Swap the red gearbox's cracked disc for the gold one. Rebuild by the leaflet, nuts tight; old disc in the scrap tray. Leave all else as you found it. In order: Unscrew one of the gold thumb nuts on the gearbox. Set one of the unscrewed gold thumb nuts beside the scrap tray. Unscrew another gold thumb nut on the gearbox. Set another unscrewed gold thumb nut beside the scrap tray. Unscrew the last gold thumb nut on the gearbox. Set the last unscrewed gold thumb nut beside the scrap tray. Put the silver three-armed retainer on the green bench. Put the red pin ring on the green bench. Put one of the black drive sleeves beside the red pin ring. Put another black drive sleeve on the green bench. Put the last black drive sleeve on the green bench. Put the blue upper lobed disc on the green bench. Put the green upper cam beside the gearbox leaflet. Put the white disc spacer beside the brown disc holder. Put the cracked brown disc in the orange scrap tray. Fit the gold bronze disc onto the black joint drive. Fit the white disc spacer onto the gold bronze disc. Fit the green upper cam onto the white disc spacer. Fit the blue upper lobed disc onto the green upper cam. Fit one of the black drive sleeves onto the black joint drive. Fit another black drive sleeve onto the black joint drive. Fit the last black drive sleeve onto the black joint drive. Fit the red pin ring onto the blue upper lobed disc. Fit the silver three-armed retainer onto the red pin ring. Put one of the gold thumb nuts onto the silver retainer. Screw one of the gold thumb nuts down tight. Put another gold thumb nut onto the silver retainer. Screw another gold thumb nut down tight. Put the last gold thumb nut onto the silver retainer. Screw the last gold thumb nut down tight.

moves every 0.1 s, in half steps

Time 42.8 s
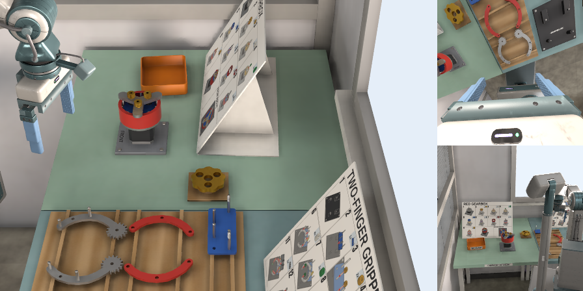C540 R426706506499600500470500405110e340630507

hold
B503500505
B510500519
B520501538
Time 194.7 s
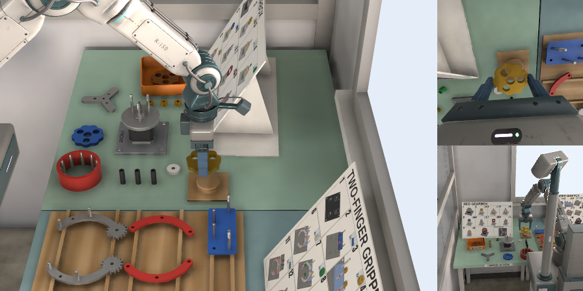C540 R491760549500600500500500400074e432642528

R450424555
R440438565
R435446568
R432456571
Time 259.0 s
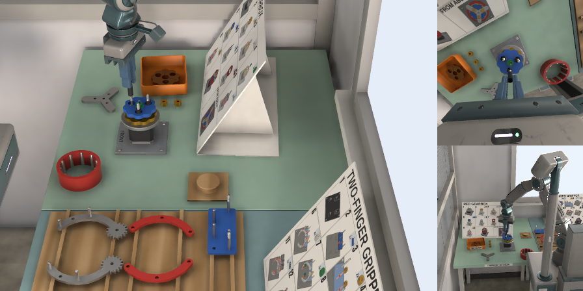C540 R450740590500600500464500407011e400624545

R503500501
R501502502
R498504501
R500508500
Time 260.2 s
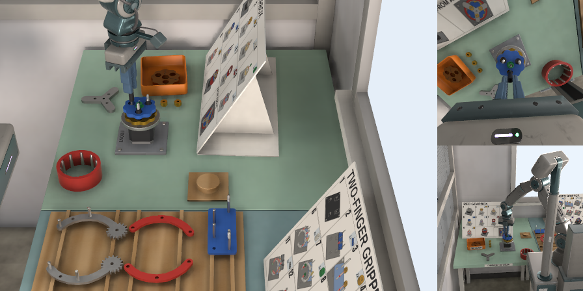C540 R450744591500600500464500407011e402626546

R500518500
R500510500
R500508500
R500510500
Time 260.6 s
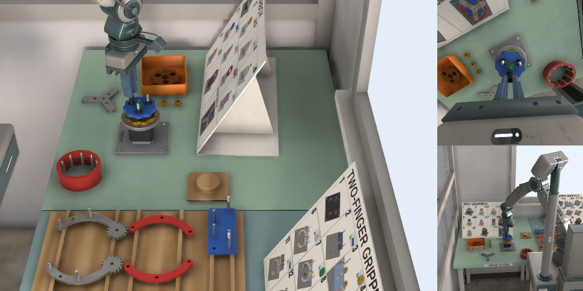C540 R450747591500600500464500407011e403627547

R500512500
R500510500
R500510500
R500510500
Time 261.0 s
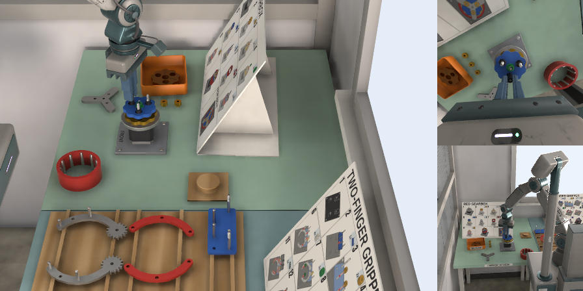C540 R450749591500600500464500407011e404628548

R500510500
R500510500
R500510500
R500510500
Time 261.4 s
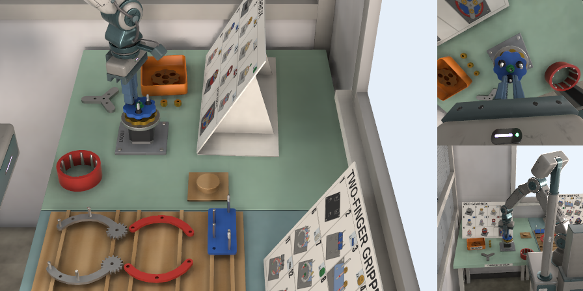C540 R450752591500600500464500407011e405629549

R500508500
hold
R500502500
hold
hold
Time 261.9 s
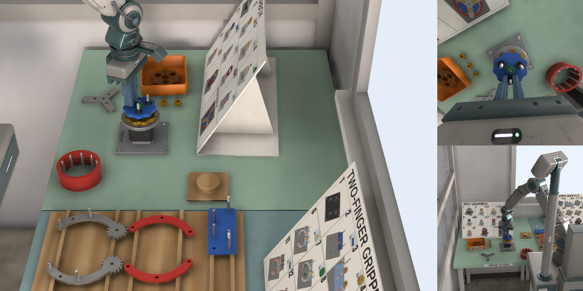C540 R450753591500600500464500407011e405630550

R500500500501500502512
hold
R500500500500500500500
hold
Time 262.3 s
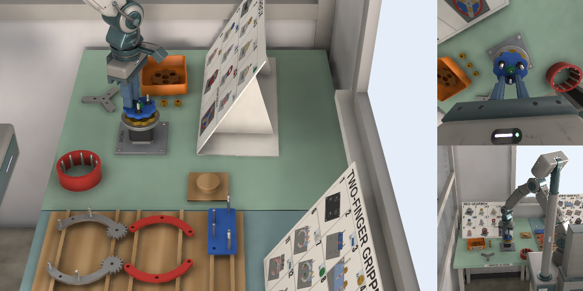C540 R450753591500600500464500407023e406630550

R500494500
R500482500
R499466498
R499454498
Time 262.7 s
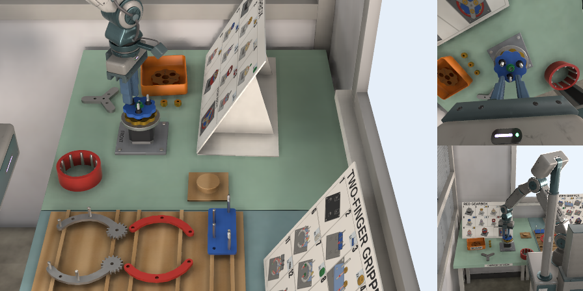C540 R450749591500600500464500407023e404628548

R494450489500498500540
R480460472500492500540
R462478452500488500540
R448498435500484500540
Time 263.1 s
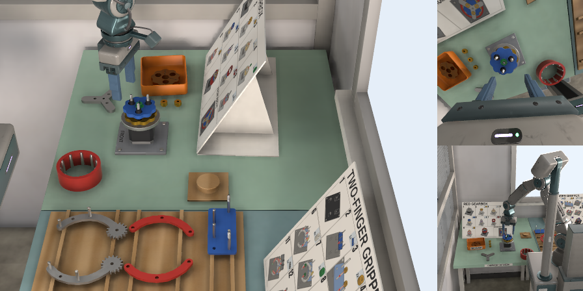C540 R446741585500600500469500405063e398622541

R439514422500480500540
R435528419500478500540
R439538422498478501530
R441548425498478501500
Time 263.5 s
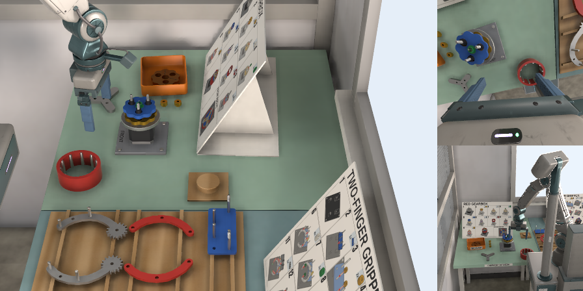C540 R433746568500600500484500401110e393617533

R446556431500478500500
R454566441500480500500
R468566458498484501500
R483552477
